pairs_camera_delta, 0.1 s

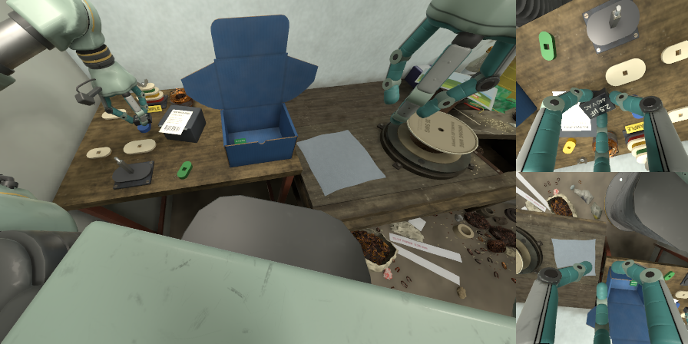R 212 -95 244, 0 53 85, -98 -17 11, 34, tips 0 -25 146, 22 13 147, -22 13 147. L -358 -163 515, 0 57 82, -94 28 -20, 30, tips 0 21 146, 21 -12 147, -21 -12 146. Base. Camera 484, 0 -53 -85

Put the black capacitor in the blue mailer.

R: position x=+0 y=+0 z=+0 rotation rx=+0.1 ry=+0.0 rz=+0.0 grip=+1 thumb thumb_x=+0 thumb_y=+0 thumb_z=+0 index index_x=+0 index_y=+0 index_z=+0 middle middle_x=+0 middle_y=+0 middle_z=+0 | L: position x=+71 y=+7 z=-19 rotation rx=-1.1 ry=-2.4 rz=-3.8 grip=-15 thumb thumb_x=+0 thumb_y=-9 thumb_z=-3 index index_x=-15 index_y=+6 index_z=-6 middle middle_x=+15 middle_y=+5 middle_z=-6
